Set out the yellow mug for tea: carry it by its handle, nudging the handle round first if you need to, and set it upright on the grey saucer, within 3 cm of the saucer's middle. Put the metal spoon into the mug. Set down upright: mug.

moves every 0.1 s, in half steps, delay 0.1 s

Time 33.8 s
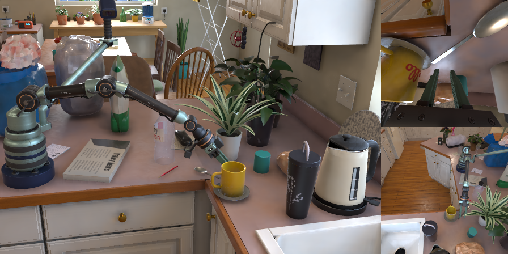C522 R544675582566575501499500600028

R465512501500500500505
R460516500
R465520501
R480524499
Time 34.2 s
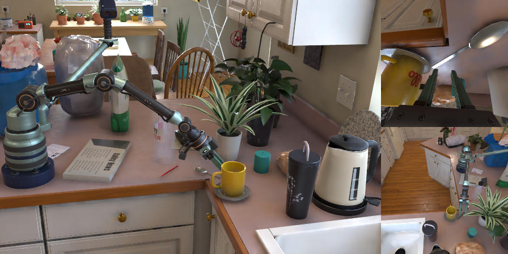C522 R538678582566575501499500600033

R493524503
R498516516500496502500
R500506530500494500500
R499502538500494500500
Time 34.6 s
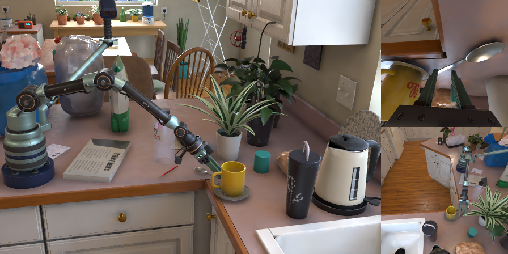C522 R536681584566575502497500600033

R498502542500494500500
R498498540500494500500
R501492535500494498500
R514484512501498496500
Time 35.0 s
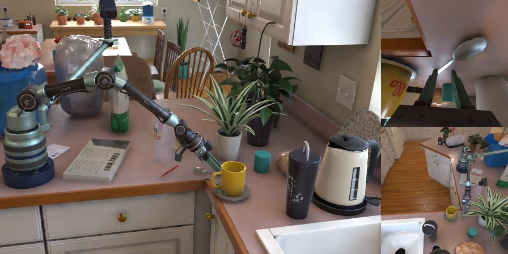C522 R536681592566575505493500600033

R531482494501502494497
R542486486501502492500
R547492484499502492496
R544496486499502492500
